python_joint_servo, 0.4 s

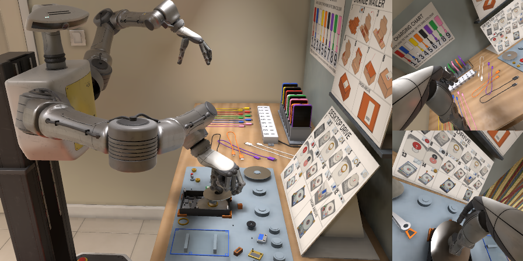R joints 79 55 -78 113 -133 90 -77, 601 -169 60, 10 -3 -99, 90 -43 10, 16, tips 16 28 123, 18 72 124, 7 49 68, -11 46 60. L joints 62 119 -37 137 100 -65 48, 451 418 336, 0 0 -100, -100 0 0, 104, tips 9 10 133, 25 -112 135, 6 -113 135, -11 -113 131. Torso joints 645. Base. Camera 604 -1133 662, -9 92 -38, 100 9 -2
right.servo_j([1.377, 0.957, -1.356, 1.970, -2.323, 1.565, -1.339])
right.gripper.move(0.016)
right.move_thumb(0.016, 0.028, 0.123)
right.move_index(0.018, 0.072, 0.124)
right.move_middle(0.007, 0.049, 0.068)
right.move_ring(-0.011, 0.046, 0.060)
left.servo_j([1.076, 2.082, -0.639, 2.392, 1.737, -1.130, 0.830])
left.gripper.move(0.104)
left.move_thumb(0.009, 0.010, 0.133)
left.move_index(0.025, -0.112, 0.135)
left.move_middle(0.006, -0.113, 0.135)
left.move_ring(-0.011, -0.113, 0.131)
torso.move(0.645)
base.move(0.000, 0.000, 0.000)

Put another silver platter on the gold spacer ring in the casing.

right.servo_j([1.358, 0.990, -1.365, 2.019, -2.320, 1.569, -1.322])
right.gripper.move(0.001)
right.move_thumb(0.016, 0.035, 0.121)
right.move_index(0.018, 0.065, 0.122)
right.move_ring(-0.011, 0.045, 0.060)
left.servo_j([1.075, 2.082, -0.640, 2.393, 1.735, -1.129, 0.831])
base.move(0.000, 0.000, -0.001)
